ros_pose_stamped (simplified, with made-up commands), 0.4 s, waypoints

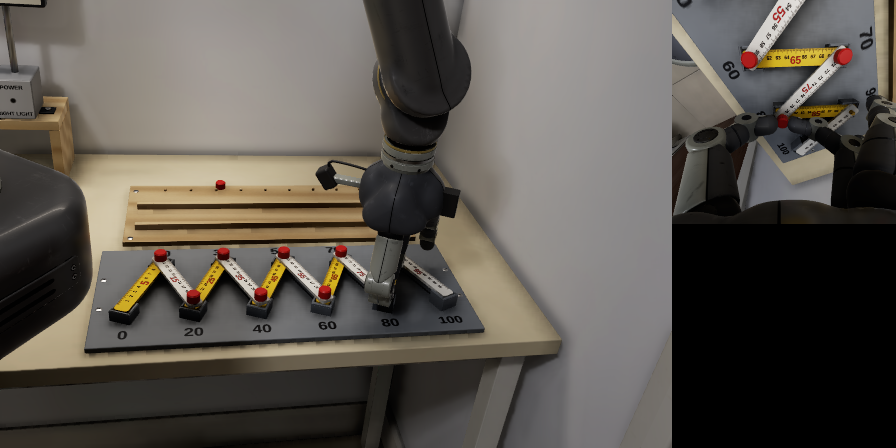R 526 -191 34, 5 1 -100, 98 18 5, 11, tips 0 -20 158, 30 111 168, 0 15 160, -30 111 167. Camera -144 -406 520, 79 35 -50, 45 -89 10
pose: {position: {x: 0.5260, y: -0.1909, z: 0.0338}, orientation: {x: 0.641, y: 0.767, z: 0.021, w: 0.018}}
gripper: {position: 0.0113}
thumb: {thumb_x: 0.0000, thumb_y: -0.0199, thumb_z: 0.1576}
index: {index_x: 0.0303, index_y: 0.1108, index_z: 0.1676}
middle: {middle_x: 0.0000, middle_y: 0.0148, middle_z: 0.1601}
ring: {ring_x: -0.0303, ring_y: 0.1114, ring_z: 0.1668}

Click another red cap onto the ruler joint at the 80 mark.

pose: {position: {x: 0.5257, y: -0.1909, z: 0.0268}, orientation: {x: 0.641, y: 0.767, z: 0.021, w: 0.018}}
gripper: {position: 0.0000}
thumb: {thumb_x: 0.0000, thumb_y: -0.0139, thumb_z: 0.1546}
index: {index_x: 0.0303, index_y: 0.0998, index_z: 0.1744}
middle: {middle_x: 0.0000, middle_y: 0.0058, middle_z: 0.1551}
ring: {ring_x: -0.0303, ring_y: 0.1009, ring_z: 0.1735}
